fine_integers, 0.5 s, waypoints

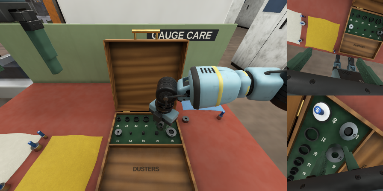R 455 -78 86, 0 -1 -100, -71 -71 1, 38. L 365 231 424, 0 0 -100, 0 -100 0, 110. Base. Head 0 41. Camera 176 0 516, 75 0 -66, 0 -100 0
45550,-7814,8634,28951,-12022,27,3826,36522,23116,42350,-31409,-15,-4,11000,0,0,0,26,7211

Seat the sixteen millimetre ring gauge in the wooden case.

44755,105,7248,28985,-12022,41,17,36509,23137,42357,-31420,-15,-7,11000,-20,-4,-1,32,7213
